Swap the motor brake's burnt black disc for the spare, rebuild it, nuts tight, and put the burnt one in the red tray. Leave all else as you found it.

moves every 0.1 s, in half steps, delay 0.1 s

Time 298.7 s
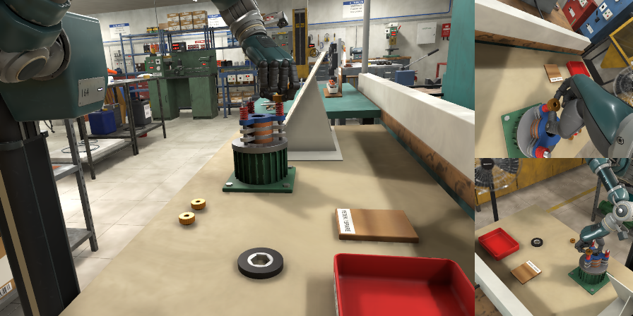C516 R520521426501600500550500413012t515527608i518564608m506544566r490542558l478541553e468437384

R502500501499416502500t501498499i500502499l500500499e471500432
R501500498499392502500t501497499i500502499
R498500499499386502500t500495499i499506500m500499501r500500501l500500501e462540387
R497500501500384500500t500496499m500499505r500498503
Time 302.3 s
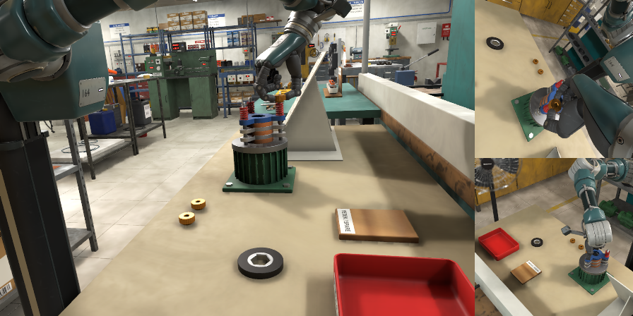C516 R521520428500600500402500478009t518529606i524563607m506544568r491540560l479540554e482462388

R500500500501612498500t502508497i496492496m500500497r500501497l500501498
R501502503501612498500t502506498i500493498m500500497l500501498e475520415
R503502503500614500500t501504498i500495498m500501498e468538399
R502502501500614500500t501502499i500495499r499501499l500501499
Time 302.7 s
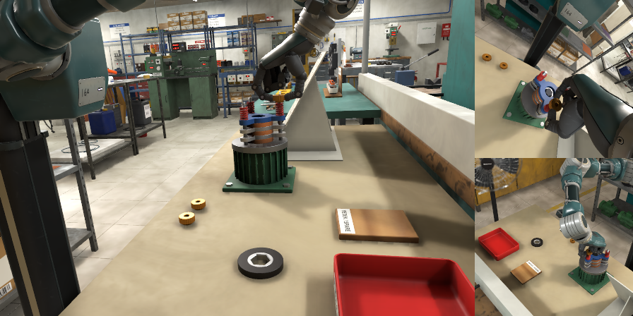C516 R521520427500600499411500546010t518529606i518565607m506544564r491541557l479541552e478463377

R503502499501612498500t500501499i500496499r499502500
R503502499501612498500m500500501
R503502499501612498500t499502499e432472427
R503502497499612497500t499503498i501494498m500501500r500500499
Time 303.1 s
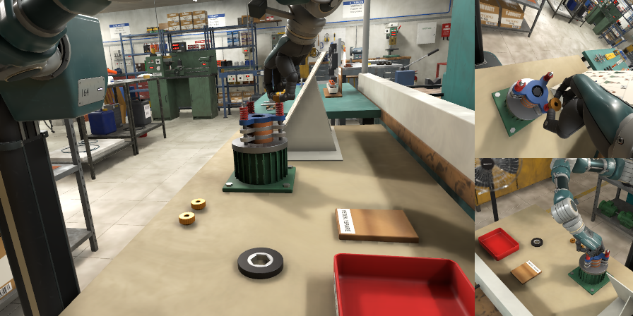C516 R521520427499600500481500598011t519528606i518565608m506545564r490543557l478541551e465463354

R503500497499606497500t499504498i501493497m500500499e439436468
R501500496499598496500t499505498i501492497m500500499
R501500496499582496500t499506498i501491497e458410517
R501498498499564497500t499507497r500501500
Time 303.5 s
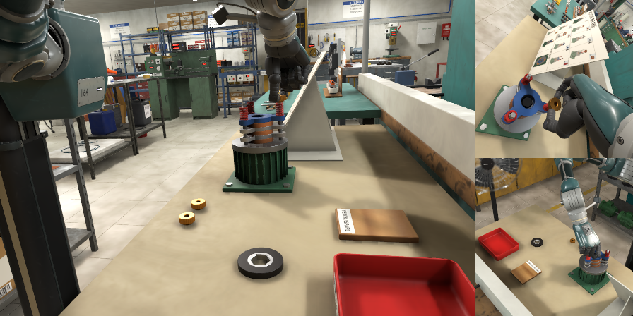C516 R521521427499600500551500586011t519528606i518565607m506545563r490542556l478541551e454447352

R501498496499552497500i501492497
R501498496499550497500t499506497i501493497e483422560
R501498496498550499500t498505498i501494498e489444549
R501498496498552499500e494466534
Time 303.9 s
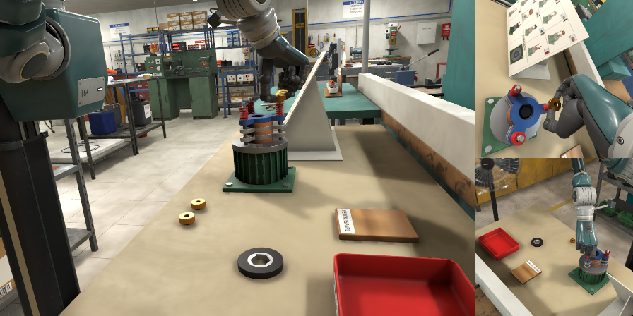C516 R521521427499600501580500560011t520528606i518564607m506545563r490543556l478542551e451432363

R501498496498554499500t498504498i501495498e499478527
R501498496496554499500e504484525
R499498497496562499500t498503498i500496498e514502515
R499500497496582499500e533522509
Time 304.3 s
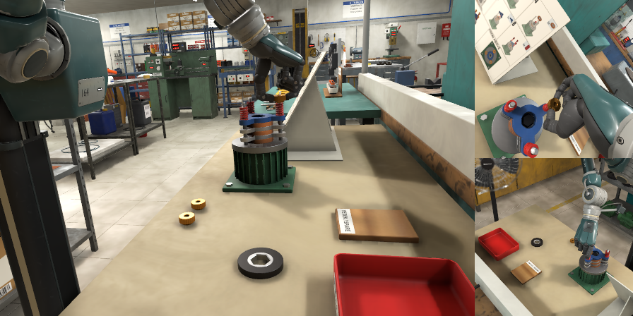C516 R521521427499600501597501526012t519528607i518564608m506545563r490543556l478542551e452429367

R499500497498602499500e553542512
R499498497498610499500i501495498e566552523
R499498497496612499500t499505498i501494498e566538553
R498498499496612499500
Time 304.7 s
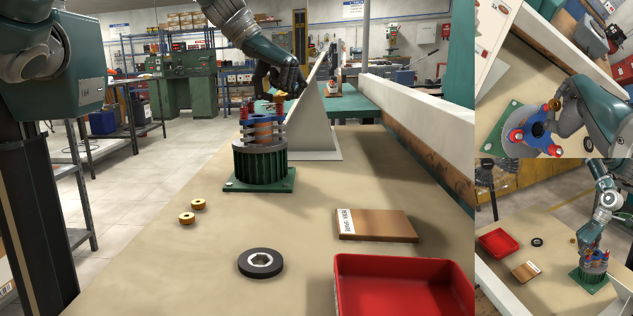C516 R521521427500600502590501456012t519528607i518564607m506545563r490543556l478542551e463438373

R498498499496598501500t499504498i500496498e541502582
R498498499497556501500t500501500i500499500
R497498497497502501500t501499500i500501500
R499498496498446499500t501498500i500502500
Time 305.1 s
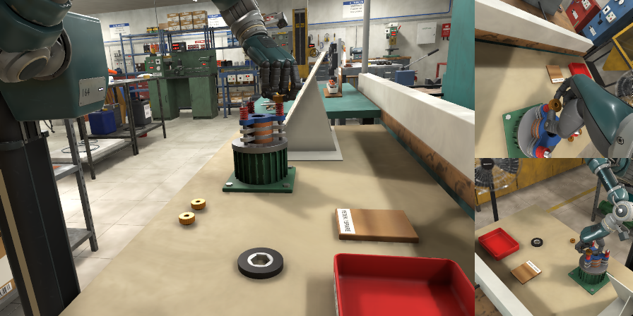C516 R521521427500600501555501416012t518527607i518565608m506545563r490543556l478542551e468438383

R499500496498408499500t500498499i500502499
R499500496498390499500t499498500i500503500e458516404
R501500498500386500500t498495500i499505500m500499503r500499502l500499501e458544390
R502498501500386500500t498496499m500500506r500500504l501497503
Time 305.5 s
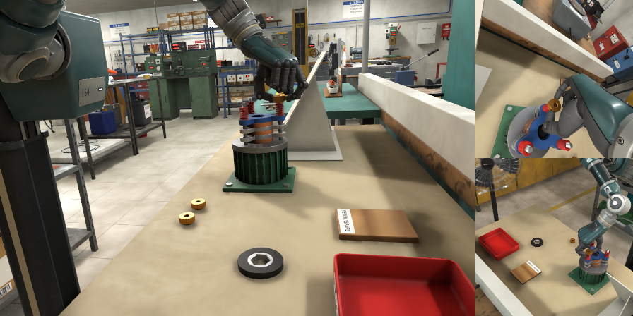C516 R521521426500600500594501465017t519524607i518568607m506545563r490543556l478541551e461442364

R502500501500390500500t498498499m500500506r500499504l500498505
R501498503499402497500i500501500m500500506l500499503
R499498504501412498500t500501500m500499505r500497504l500500502
R499498504501418498500m500499504r500498505l501500502
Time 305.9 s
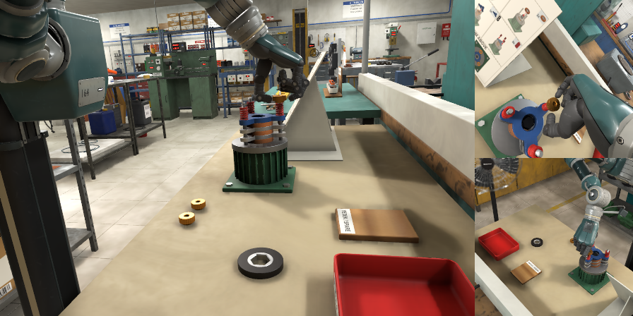C516 R521521426499600500593501536021t516521606i517571607m506544571r490542561l478539555e455452350

R501500503501420498500r500498503e503582463
R501500503501420498500r500500502l500500502e515604469
R499502502502416501500l500500502e525614483
R499500504502408501500e538606507
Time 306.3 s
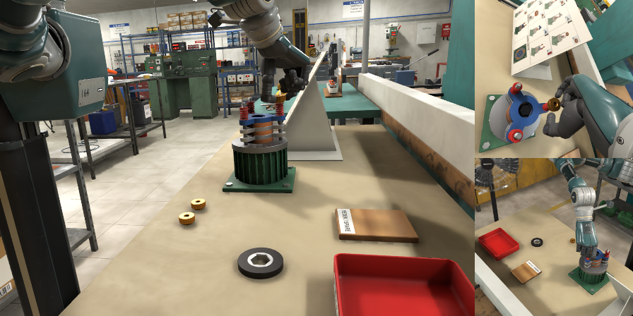C516 R522521427500600500559500581020t517522606i517571607m506543574r490540565l479539558e457470344

R496502505502402501500l500500502
R498502506500394500500
R497498508500390500500
R495498507500388500500e564512578
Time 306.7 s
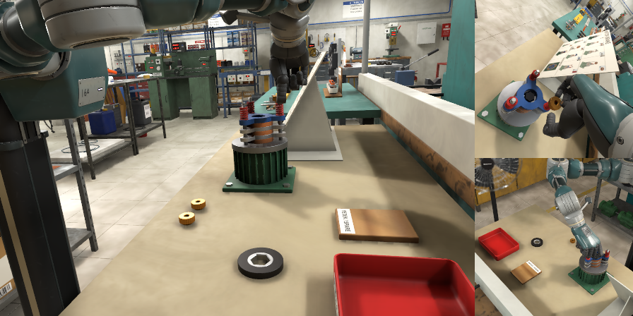C516 R522521427500600500502500600020t517522606i517571607m506543574r490540566l478539560e465481349

R496500505500388500500e559496585
R496498505500388500500
R494496504500388500500e551490595
R494498504498388499500e541468593
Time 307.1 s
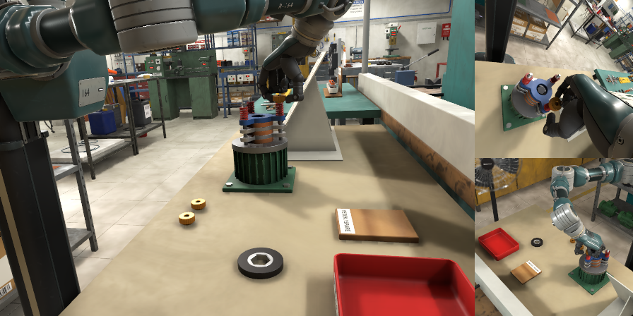C516 R522521428500600502423499564020t517522606i517571607m506543574r490540566l478539560e479482371

R495496502497390497500e529434587
R497496501497392497500e516408586
R496496499496392499500t500504500i500496500e505404582
R497494497496390499500t500505500i500495500e497422567
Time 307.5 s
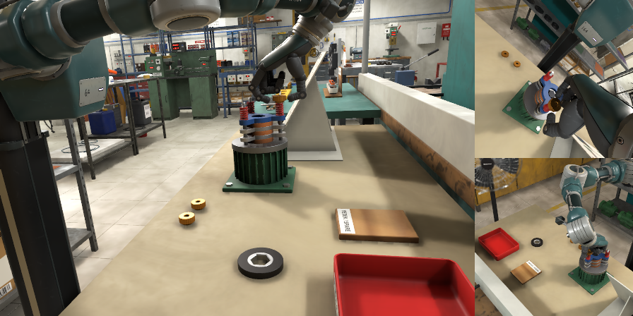C516 R521521428500600502400500501020t517522606i517571607m506543574r490540566l478539560e483471383

R496496499498402499500e495450543
R498498499500442500500i500496500
Rt500499500i500499500
R500500500498498499500t501509496i502490495m500500499r500500499l501500498
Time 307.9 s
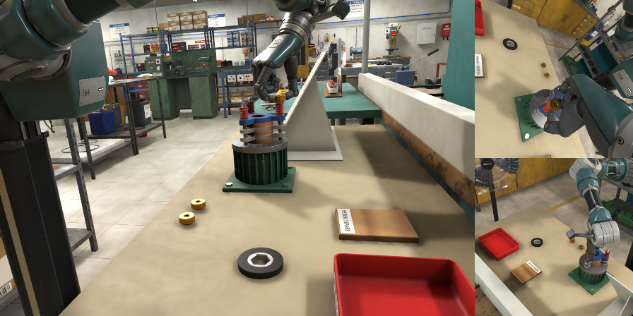C516 R521521427500600501419500441013t517526606i517566608m506543574r490540566l478539560e482459392

Rt502521490i504480488m500500497r500500497
R497498503498512499500t503526487i505477485m500500497l501500497
R499498502501552498500t503522490i504479487m500500497r500500497
R499498502501590498500t503521491i503480489m500500497r500500497l501500497e502516482
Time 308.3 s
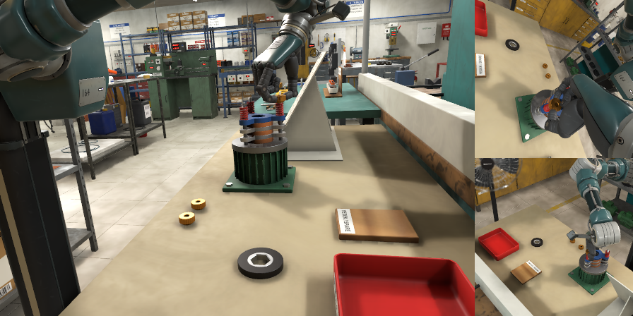C516 R521521427500600500416500446009t516529605i519563606m506543571r490540563l479539557e482460391

R499498502500608500500t503518493i503482492m500500497r500500497
R501498503500610500500t503515494i503485493m500500497r500500497l500501498e491508454
R501500503500612500500t502511495i502487494m500500497r500501497l500500498
R501502503500612500500t501507497i502490496m500500497l500500498e475522415
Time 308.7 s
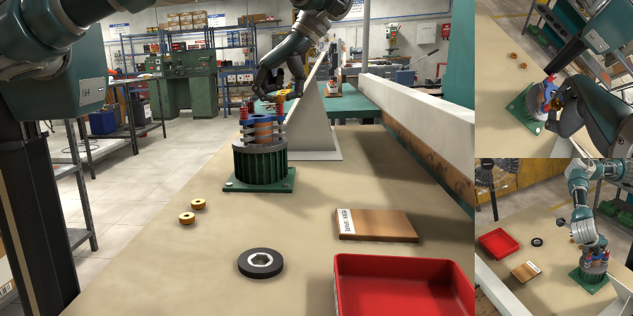C516 R521521428500600500402500518009t517529606i518564608m506543567r490540559l479540554e480462382

R502502501500612500500t500505497i501493497m500500497r500501498l500501498e466536399
R503502499501610498500t500503498i501495498m500501498
R503502499499610497500t500501499i501495498r499501499l500501499
R503502499499612497500r499502499l500501499
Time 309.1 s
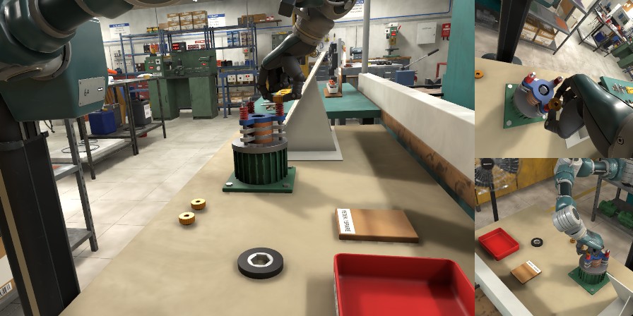C516 R522521427500600500444500583010t518529606i518566608m506544564r491541557l479540552e471465362

R501502498501612498500t500503499i501492498m500501500
R501500498501610498500t499505498i501491497e433458442
R501500496501604498500t499506497i501490496m500501499
R501500496499596496500i501491497e448420492
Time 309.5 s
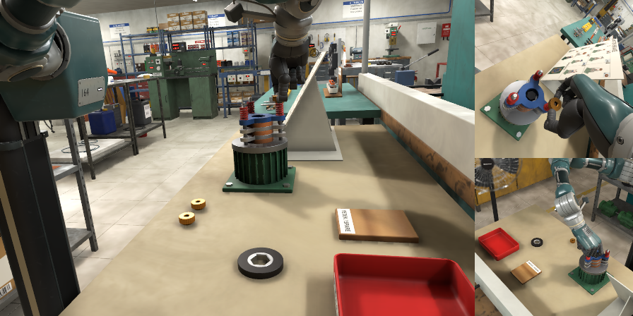C516 R521521427499600500519501598011t518529606i518565607m506545563r490543556l478541551e459457350

R501500496499580496500t499506498
R501498498499566497500t499505498i501492497
R501500498499556497500i501492497r500501499e478408556
R501500496499554497500t499504498i501494498e481412565
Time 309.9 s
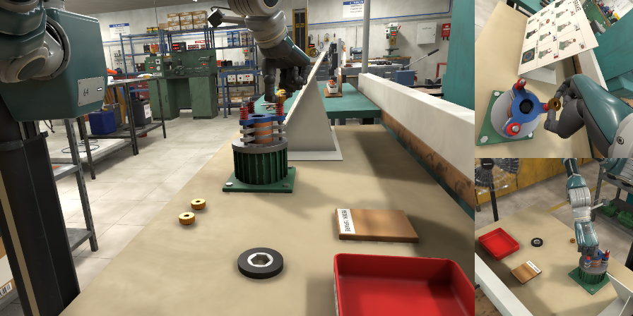C516 R521521427499600500567500574011t518528606i518564607m506545563r490543556l478541551e453439357

R501498496498552499500e486440550
R499498496498552499500e495468532
R501498496498552499500t499503498e500478525
R501498498499552497500i501495498e505488521
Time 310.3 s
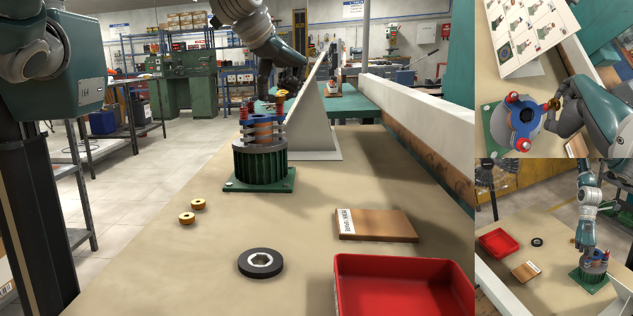C516 R521521427499600501590500544012t518528607i518564608m506545563r490543556l478541551e451430365

R499500497498564499500t498503498e515506512
R498500499498584499500e533528508
R498500499498600499500m500499501r500500501e553544512
R498500499498608499500e565548527
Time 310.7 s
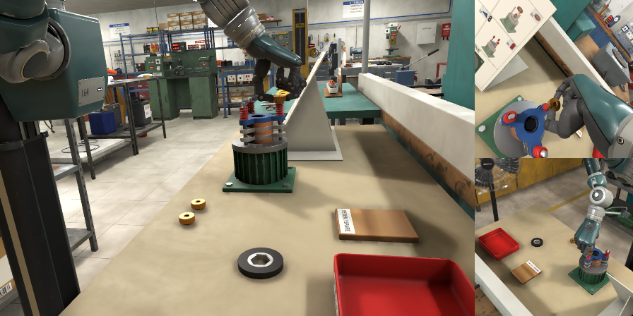C516 R521521427499600501600501495012t518528607i518564608m506545563r490543556l478541551e457434368

R498498499498610499500
R498498499496610501500
R497498501496590501500t499502499i500497499
Rt501500500i500499500
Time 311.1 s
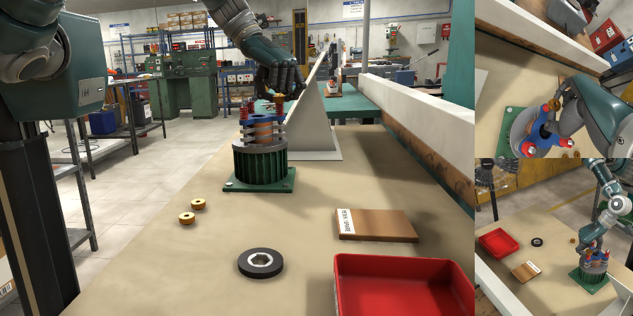C516 R521521427500600501568501427012t517528607i518564608m506544563r490543557l478541551e467437381

R499498497498490499500t501499500i500501500
R501500496498436499500t501498500i500502500
R501500496499404502500t500498500i500502500e466512416
R501500498499390502500t499497500i500503500e463540389
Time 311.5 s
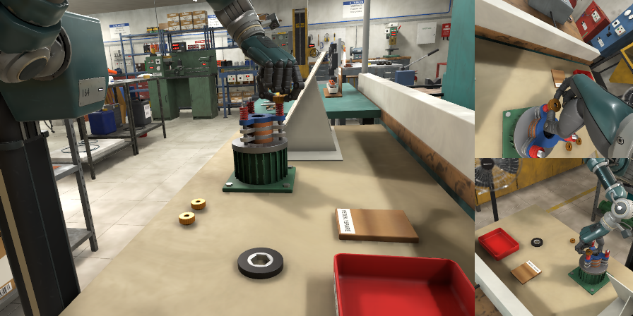C516 R521521427500600501579500439015t518525607i518566608m506544563r490543557l478541551e464439373

R500500500500388500500t498495499i499505500m500499503r500498502l500499502
R500502500501390498500m500500506r500499504l500498505
R499500502499396497500t499499499m500500506r500498506l500499504
R499498504499408497500t500501500m500500506r500499504
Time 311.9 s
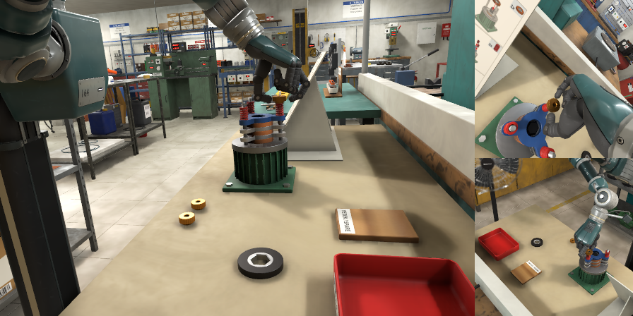C516 R521521426499600501599501511022t516520606i517571608m506544568r490542560l478540555e457449353

R499498504501418498500m500500505r500500503l501500502e481536459
R501500504501422498500r500500502e491550465
R501500504500420500500m500500502r500500502l500500502e506580466
R499502504502420501500r500500502l500500502e516604472
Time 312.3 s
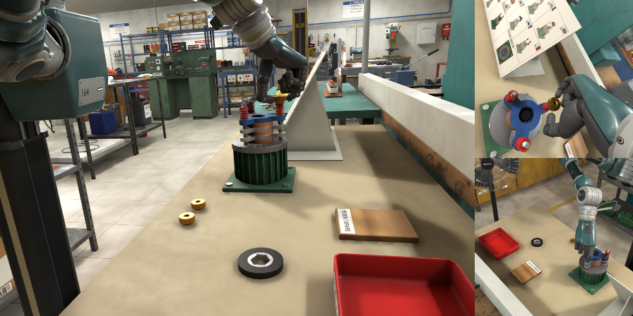C516 R522521427500600500577500564021t516522607i517571608m506544574r490541564l479540557e455460346

R499500502502416501500r500500502e527610488
R499502504500408500500r500499501e537604509
R498500506500400500500l501500501
R495500507502394501500
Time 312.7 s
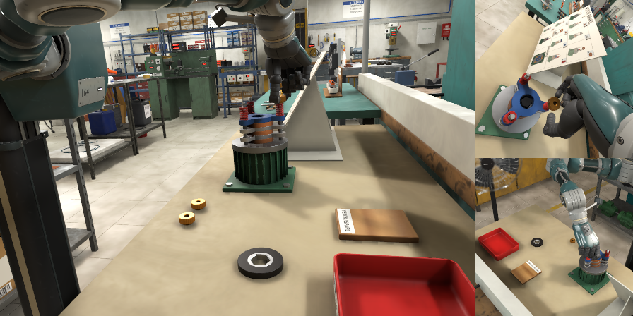C516 R522521427500600500525500597021t516522607i517571608m506544574r490540566l478539559e463479347

R495498507502390501500
R496500505500390500500e565512580
R496500505500390500500e560492587
R496498505498390499500
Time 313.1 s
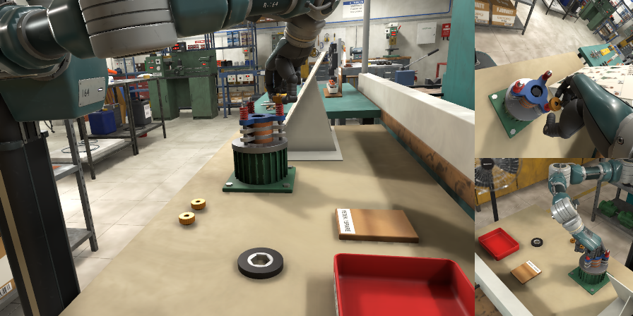C516 R522521427500600501451499587021t516522607i517571608m506544574r490540566l479539559e475482362

R496496505498390499500e548488593
R495500502498390499500e540470591
R496498501498390499500e525432585
R496496501497392497500e513404583
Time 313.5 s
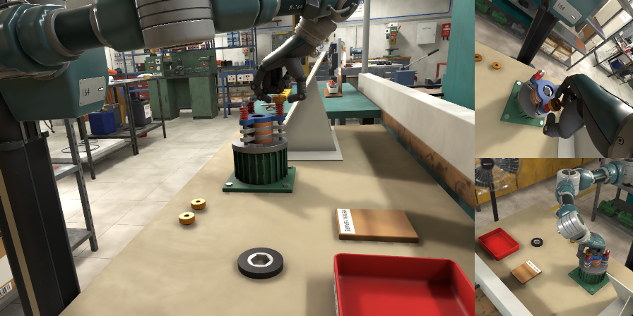C516 R521521428499600502404499527021t516522607i517571608m506544574r490540566l479539559e482476380

R496494499497394497500t501505500i501495500e502404577
R496494499496392499500e496426564
R499496497498406499500i501495500e496454541
R498498499498446499500t500502500i500497500
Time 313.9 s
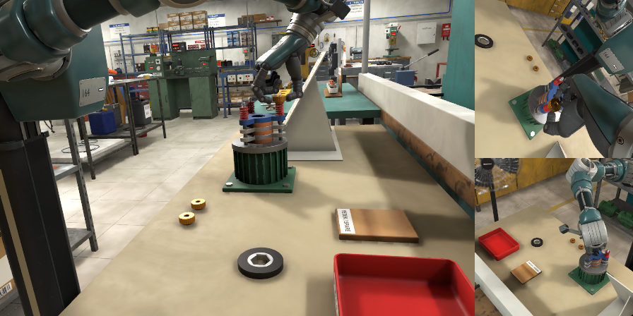C516 R520521428499600501412500453015t517525607i518567608m506544574r490540566l479539559e482460391

Rt500503498i501494497m500500499
Rt501516493i503484491m500500497r500500497l500500498
Rt503526487i505477484
R499498502498518499500t503522490i504480488m500500497r500500497l500500497
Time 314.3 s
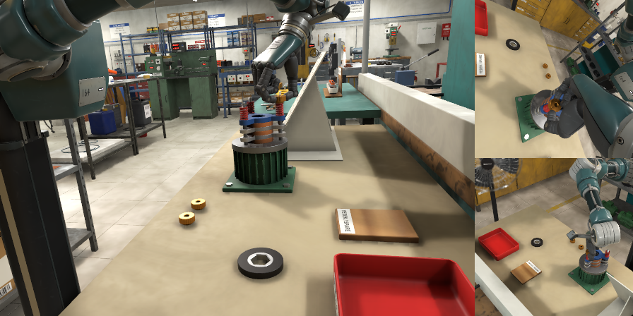C516 R521521427500600500420500440011t517527606i518564607m506544573r490540565l479539559e482459392

R499498502500560500500t502520491i503481490m500500497r500500497
R499498502501596498500t502517493i503484492m500500497r500500497l501501498e502518477
R501498503501614498500t502513495i503486494m500500497r500500497l501501498
R501500503498616499500t501510496i502489496m500500497r500500497l500501498e486506449
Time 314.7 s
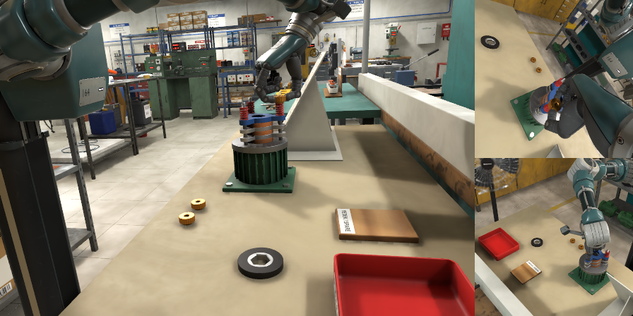C516 R521521427500600500401500484010t517529606i518564607m506544569r490540561l479540555e481462387

R502502501500618500500t501507497i502491497m500500497l500500498
R502502501500618500500t501504498i500493498m500500497r500501497l500500498e470526405
R503502499501618498500t500502498i500495498m500500497l500501498e461542389
R503502499501616498500t500501499i500495498m500501498
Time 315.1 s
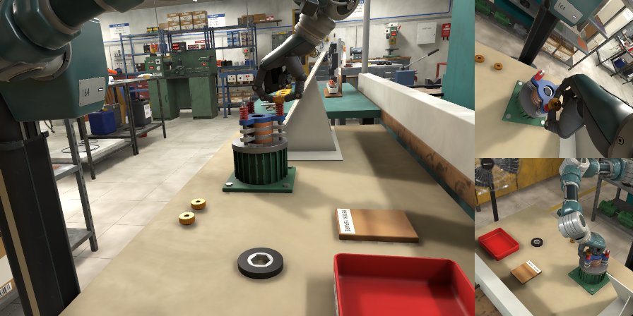C516 R521521428500600499422500562010t518529607i518565608m506544565r490540558l479541553e476466369

R503502499501616498500i500496498m500501500r499502500
R503502499501618498500i501494498m500500502l500500501e431474418
R501502496499618497500t499503499i501493498m500500501
R501500496499612497500t499505498i501491497l500500499e434440458
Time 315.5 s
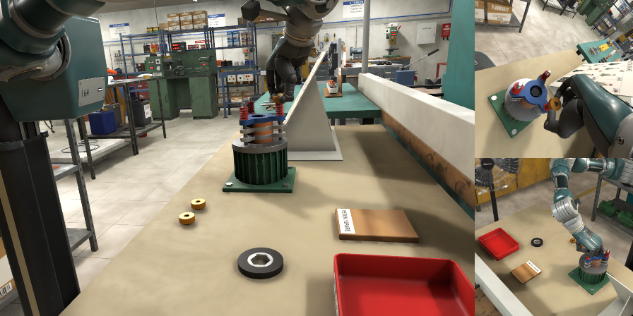C516 R522521427499600500493500600011t518528606i518565607m506544565r490542557l478542552e463461353

R501500496501600496500i501490497m500501499r500501499
R501500496499592496500i502491497m500500498e454408511
R501500498499578497500
R501498498499564497500t499505498i501493498m500500499r500500499
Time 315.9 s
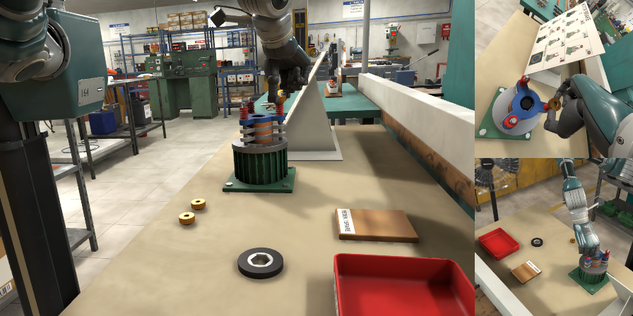C516 R522521427499600500559500580011t518528607i518564608m506545563r490543557l478542551e454444354

R499498496499554497500t499504498i500494498e480414563
R499498497499550497500t499503498i500495498e486440550
R499500497498550499500t499502498i501496498m500500501e494466534
R499500497498556499500t499501499i501497499m500500502r500499502l501500501e500476530
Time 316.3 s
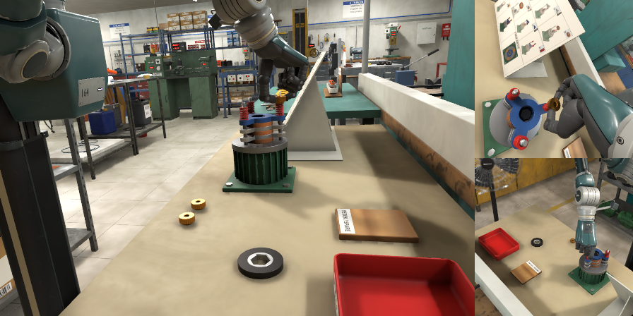C516 R521521427499600501586500552012t518528607i518564608m506545563r490543556l478542551e451431364

R499498497498564499500i500497499m500499503r500499503l501499502e508486526
R498498499499566497500t498502498i500495498m500499503e516504514
R498500499498578499500t498504498i500494498m500500501r500501500e533524509
R497500501498596499500t499504498m500501498r500501498l500501499e553540517
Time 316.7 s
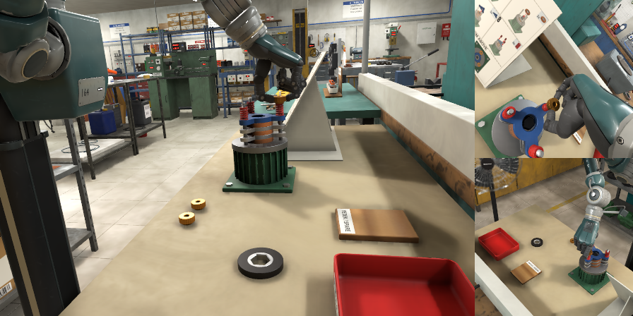C516 R521521426500600501600500509011t518527607i518564608m506544566r490542559l479541553e454431368

R499500504498610499500e568552528
R499500504496616499500i501496499e568538558
R499500504498590499500t500502499i500498500
Rt501500500i500501500m500500501r500500501l500499501
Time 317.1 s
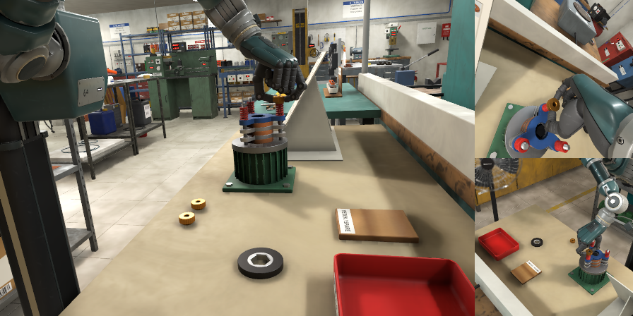C516 R521521426500600501578500437012t516527607i518563608m506545564r490543557l478542552e466438377

R500500500497508501500t501499500
Rt501498499i500501499
R499500502t501498499i500502499
Rt500497499i499503500
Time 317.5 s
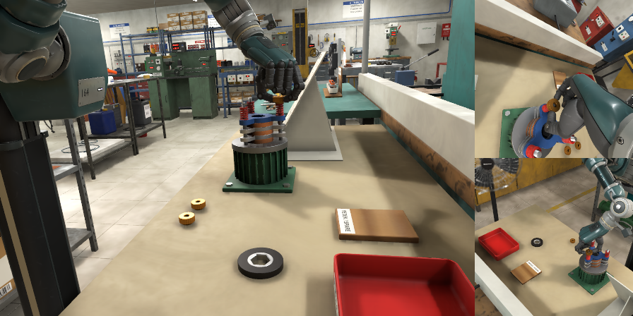C516 R521521426500600500572500430015t516525607i518565607m506545565r490543558l478541553e466438378

R499498502500498500500t500495500i499506500m500499504r500499502l501500502
R497498501t500495499m500499506r500498504l500500503
Rt501499500m500499507r500500504l500500503
R497488503t501502500m500500505r500501503l500500503
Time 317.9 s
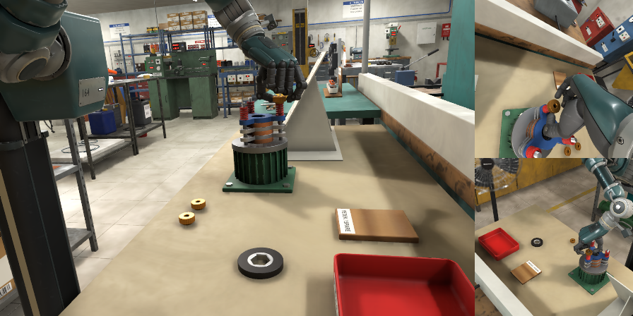C516 R521521426500600500572500431022t516520607i517570607m506544568r490542560l478541554e466438378

R499470504m500500503r500500502
R499456502r500500502l500500502
R497450501m500500501
R489454494500496500500t500499500i500501500r500499501
